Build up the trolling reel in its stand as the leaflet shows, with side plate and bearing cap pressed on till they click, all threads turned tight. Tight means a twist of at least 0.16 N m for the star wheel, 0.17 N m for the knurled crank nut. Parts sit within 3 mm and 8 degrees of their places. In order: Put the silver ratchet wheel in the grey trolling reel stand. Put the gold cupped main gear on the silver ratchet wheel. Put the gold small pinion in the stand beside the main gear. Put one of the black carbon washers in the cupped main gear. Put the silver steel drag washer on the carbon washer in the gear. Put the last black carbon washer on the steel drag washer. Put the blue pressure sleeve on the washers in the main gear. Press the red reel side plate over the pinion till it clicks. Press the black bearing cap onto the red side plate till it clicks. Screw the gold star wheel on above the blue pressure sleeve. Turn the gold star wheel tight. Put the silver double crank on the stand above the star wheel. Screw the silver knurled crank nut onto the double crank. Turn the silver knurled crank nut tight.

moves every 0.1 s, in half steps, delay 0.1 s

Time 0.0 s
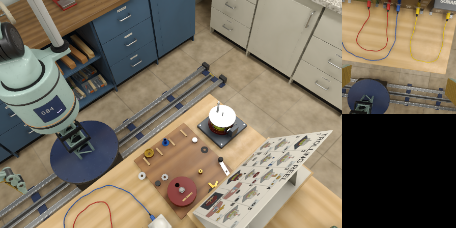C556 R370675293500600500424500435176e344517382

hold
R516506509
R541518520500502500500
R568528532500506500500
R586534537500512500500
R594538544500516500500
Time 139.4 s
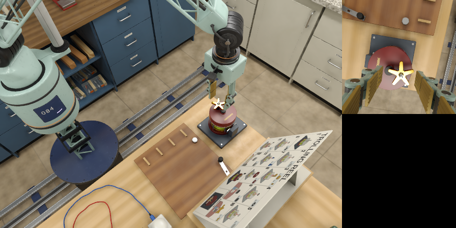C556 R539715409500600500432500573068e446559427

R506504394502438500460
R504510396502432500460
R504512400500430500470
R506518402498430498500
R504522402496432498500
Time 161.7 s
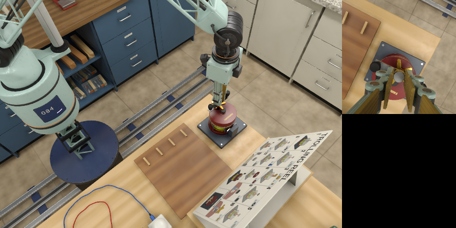C556 R539716412500600500557500583022e447560428

R500504500500580500500
R500504500500582500500
R500504500500584500500
R500504500500584500500
R500502500500584500500
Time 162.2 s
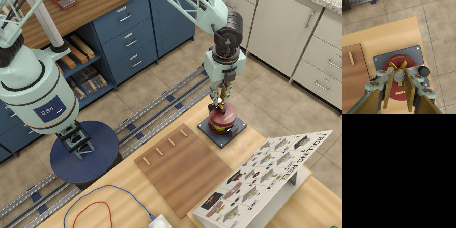C556 R539717412500600500597500523022e447560428

R500502502500584500500
R500502502500584500500
R500502502500582500500
R500502500500582500500
R500502500500582500500
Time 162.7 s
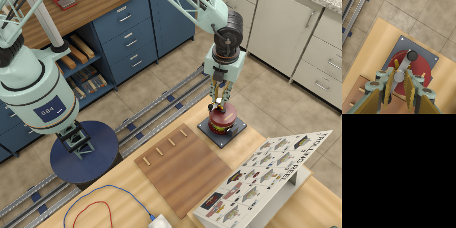C556 R539717412500600500585500448022e447560428

R500502500500584500500
R500502502500584500500
R500502502500582500500
R500502502500582500500
R500502500500582500500
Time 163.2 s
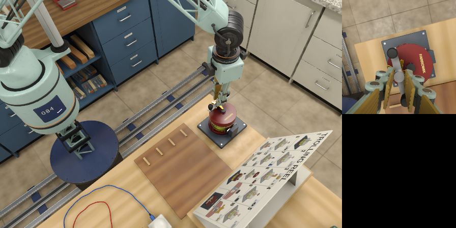C556 R539717412499600500524500403022e447560428

R500502500500582500500
R500502502500582500500
R500502502500584500500
R500502502500584500500
R500502500500584500500
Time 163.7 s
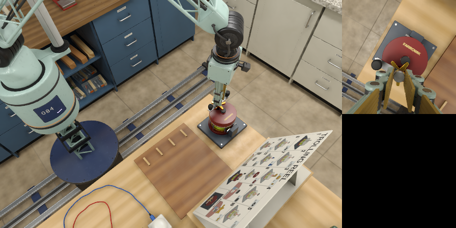C556 R539717412499600500442500418022e447560428

R500502500500582500500
R500502500500582500500
R500502502500582500500
R502502500500584500500
R502502500500582500500
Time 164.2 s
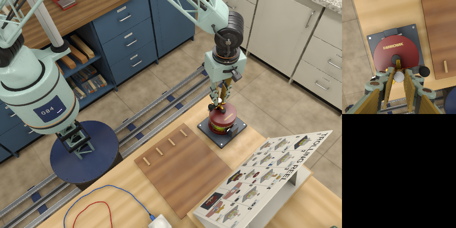C556 R539717412500600500401500483022e447560428

R500502500500582500500
R500502500500582500500
R500502500500582500500
R500500500500582500500
R500500500500584500500
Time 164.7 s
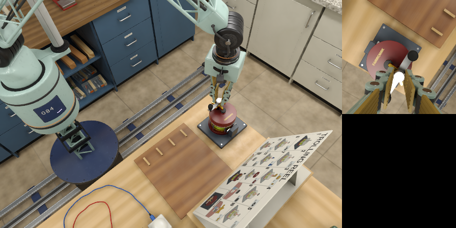C556 R539717412500600500414500550022e447560428

R500500500500582500500
R500500500500582500500
R500500500500580500500
R500500500500564500500
R500500500500544500500
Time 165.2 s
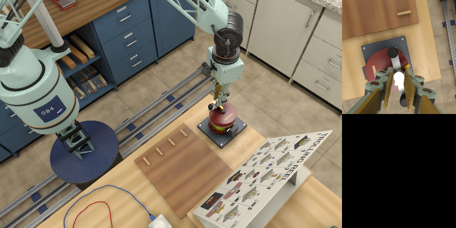C556 R539717412500600500474500597022e447560428

R500500500500524500500
hold
hold
R500500500500500500510
R500500500500500500507
hold
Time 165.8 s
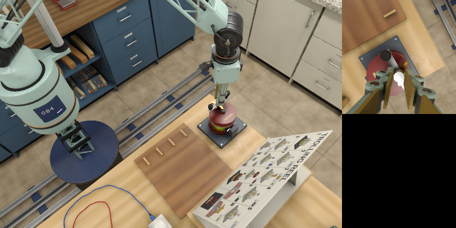C556 R539717412500600500495500600022e447560428

hold
R500500500500494500500
R500500500500470500500
R500500500500444500500
R500500500500428500500
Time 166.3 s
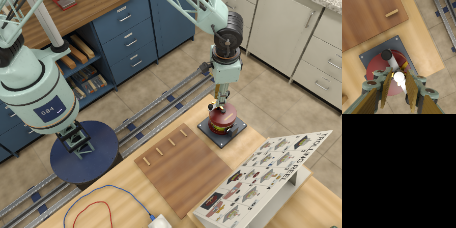C556 R539717412500600500486500599029e447560428

R500500500500422500500
R500500500500420500500
R500500500500418500500
R500500500500418500500
R500500500500418500500
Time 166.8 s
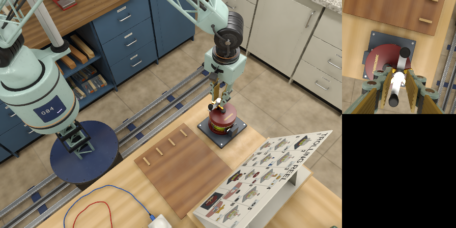C556 R539717412500600500419500558029e447560428

R500500500500416500500
R500500500500418500500
R500500500500418500500
R500500500500418500500
R500500500500418500500
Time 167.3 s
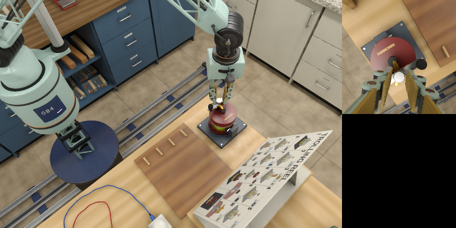C556 R539717412500600500400500492029e447560428

R500500500500418500500
R500500500500416500500
R500500500500416500500
R500500500500418500500
R500500502500418500500
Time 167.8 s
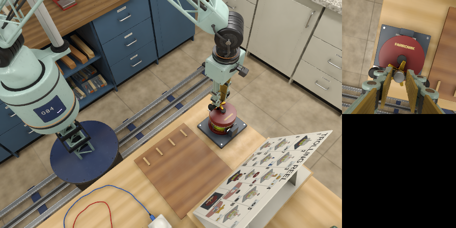C556 R539717412500600500442500419029e447560428

R500500502500418500500
R500500500500418500500
R500500498500418500500
R500500500498416500500
R500500500498416500500
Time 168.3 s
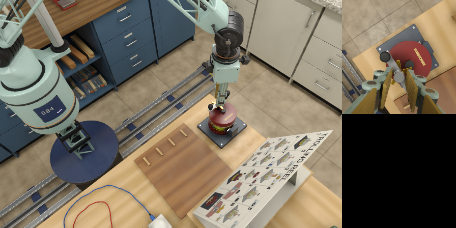C556 R539717412500600500508500400029e447560428

R500500500500418500500
R500500500500418500500
R500500500500418500500
R500500502500418500500
R500500500500420500500
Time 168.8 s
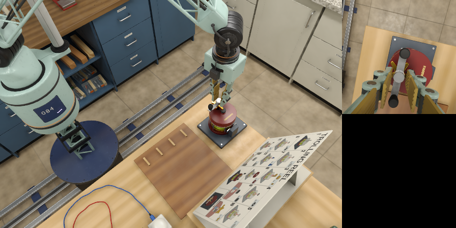C556 R539717412500600500576500436029e447560428

R500500500500422500500
R500500500500422500500
R500500498500422500500
R500500500500422500500
R500500500500422500500
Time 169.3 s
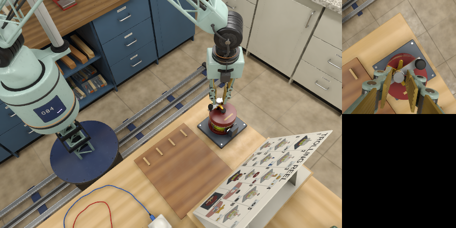C556 R539717412500600500600500505029e447560428

R500500500500420500500
R500500500500420500500
R500500500500422500500
R500500500500430500500
R500500500500444500500
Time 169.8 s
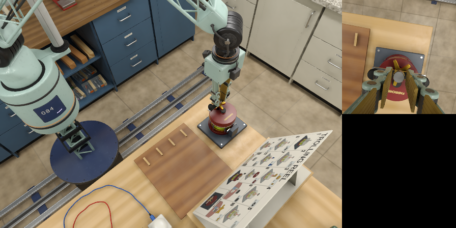C556 R539717412500600500570500572029e447560428

R500500500500464500470
R500500500500484500500
hold
hold
hold
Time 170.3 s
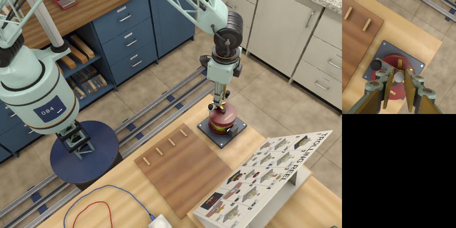C556 R539717412500600500545500589022e447560428

hold
R500500502500514500500
R500500500500542500500
R500500500500564500500
R500500500500574500500
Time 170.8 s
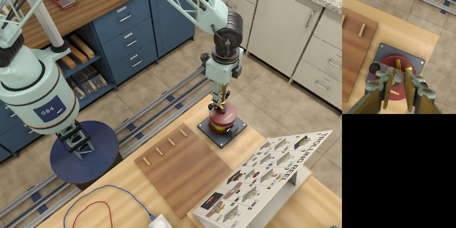C556 R539717412500600500568500573022e447560428

R500500502500578500500
R500500502500580500500
R500500502500578500500
R500500502500578500500
R500500502500578500500
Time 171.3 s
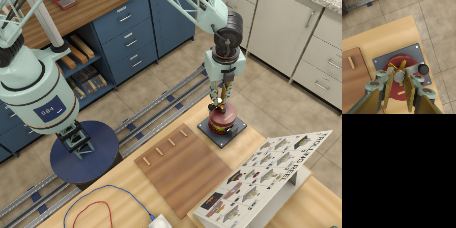C556 R539717412500600500599500515022e447560428

R500500502500578500500
R500500500500578500500
R500500500500580500500
R500500502500582498500
R500500502500584498500
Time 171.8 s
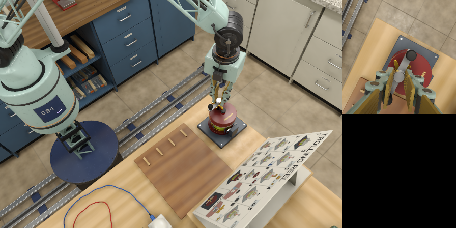C556 R539717412500600499582500443022e447560428

R502500502500584500500
R502500500500582500500
R500500500500582500500
R500500500500582498500
R502500500500582498500
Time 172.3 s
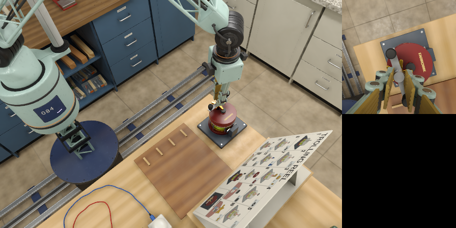C556 R539717412499600499518500402022e448560428

R502500500500582498500
R502500500500584500500
R502500500500584500500
R500500500500582498500
R500500500500582498500
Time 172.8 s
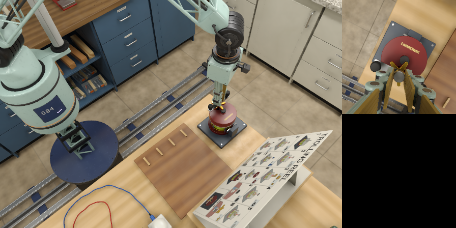C556 R539717412499600500443499418022e448560428

R500500500500584500500
R502500500502582500500
R500500500502582500500
R500500500500584500500
R500500500500582500500
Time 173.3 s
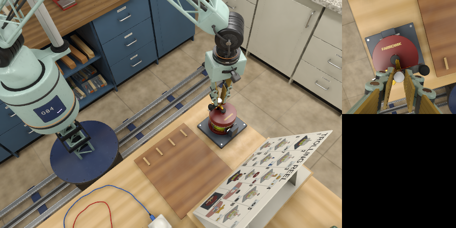C556 R539717412499600500400499490022e447560428

R500500500500582500500
R500500500500582500500
R500500500500584498500
R500500500500584500500
R500500500500582500500
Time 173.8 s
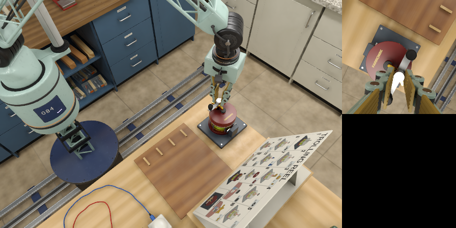C556 R539717412500600501418500557022e447560428

R500500500500582500500
R500500500500582498500
R500500500500578500500
R500500500500564500500
R500500500500546500500
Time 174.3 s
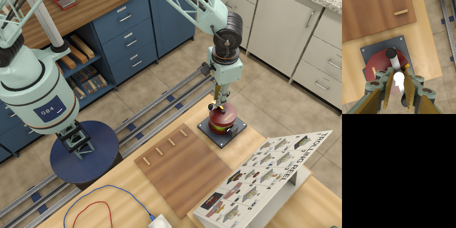C556 R539717412500600501479500598022e447560428

R500500502500526500500
hold
hold
R500500500500500500510
R500500500500500500507
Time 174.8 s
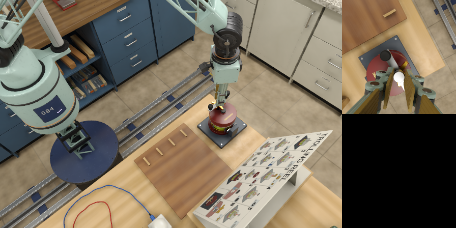C556 R539717412500600500495500600022e447560428

hold
hold
R500500500500496500500
R500500500500472500500
R500500500500446500500
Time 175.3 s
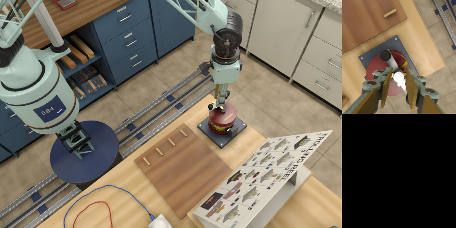C556 R539717412500600500492500600029e447560428

R500500500500430500500
R500500500500422500500
R500500500500420500500
R500500500500418500500
R500500500500416500500
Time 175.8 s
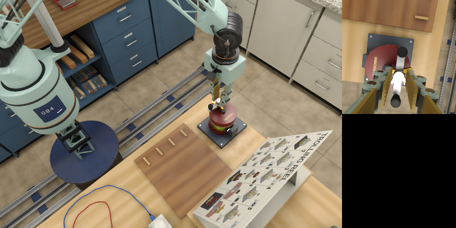C556 R539717412500600501430500572029e447560428

R500500500500418500500
R500500500500418500500
R500500500500418500500
R500500500500418500500
R500500500500416500500
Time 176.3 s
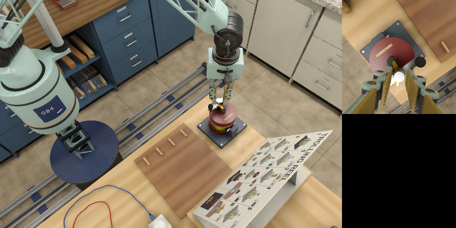C556 R539717412500600501400500501029e447560428

R500500500498416500500
R500500500498418500500
R500500500500418500500
R500500500500418502500
R500500500500418500500
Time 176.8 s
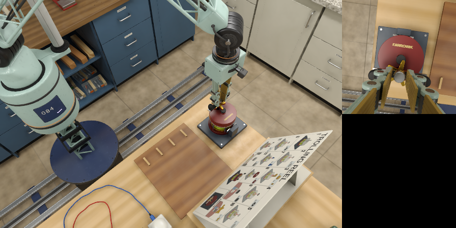C556 R539717412500600500429500430029e447560428

R500500502500418500500
R498498500500418500500
R500500500500418500500
R500500500500416500500
R500500500500418500500
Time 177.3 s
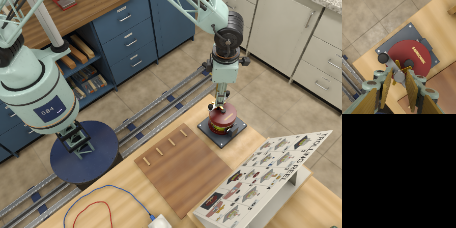C556 R539717412500600500507500400029e447560428

R500500500500418500500
R500500500500418500500
R500500500500416500500
R500500500500418500500
R500500500498420500500
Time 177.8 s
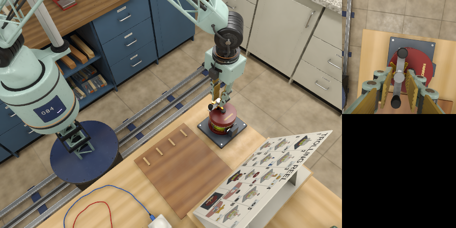C556 R539717412500600500570500429029e447560428

R500500500498420500500
R500500500500420500500
R500500498500422500500
R500500500500422500500
R500500502500422500500
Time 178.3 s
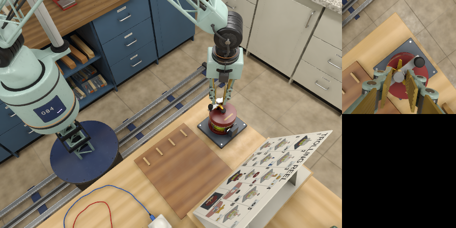C556 R539717412500600499600500496029e447560428

R500500500500422500500
R500500498500422500500
R500500500500422500500
R500500500500420500500
R502500500500428500500
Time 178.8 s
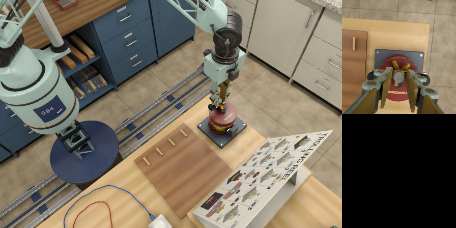C556 R539717412500600500576500565029e447559428

R500500500500444500500
R500500500500462500470
R500500500500482500500
hold
hold
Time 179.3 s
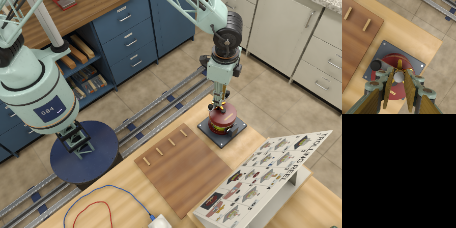C556 R539717412500600500546500589022e447560428

hold
hold
R500500500500510500500
R500500500500538500500
R500500500500562500500
R500500500500574500500
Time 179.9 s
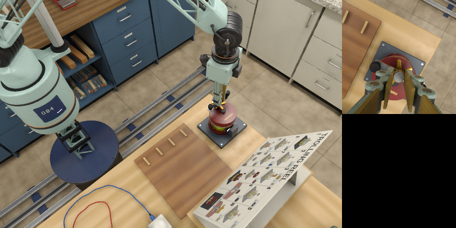C556 R539717412500600500556500583022e447560428

R500500500500578500500
R500500500500578500500
R500500500500578500500
R500500500500578500500
R500500500500578500500
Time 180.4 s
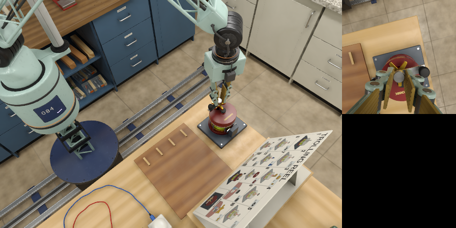C556 R539717412500600499597500524022e447560428

R500500500500580500500
R500500500500580498500
R500500500500580498500
R500500500500582500500
R500500500500582500500
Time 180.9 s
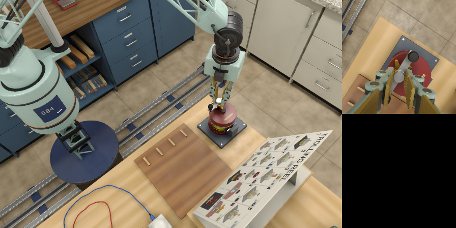C556 R539717412500600499587500451022e447560428

R500500500500582500500
R500500500500584500500
R500500500500584500500
R500500500500582500500
R500500500500582500500
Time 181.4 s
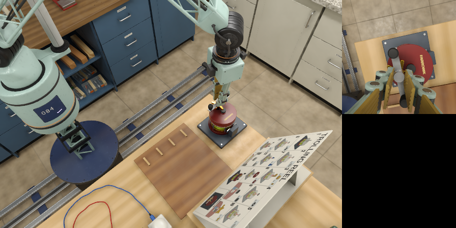C556 R539717412499600500527500404022e448560428

R500500500500582500500
R500500500500582500500
R500500500500582500500
R500500500500584500500
R500500500500584500500
